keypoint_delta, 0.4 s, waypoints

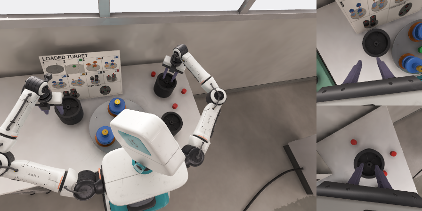R 280 1030 690, 0 100 0, 94 0 -34, 45. L -323 992 389, -1 100 0, 100 1 8, 57. Base. Camera 1196, 19 89 42, 98 -20 0

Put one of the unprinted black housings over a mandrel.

R501537500500501500500501500 L500500500 B500500500
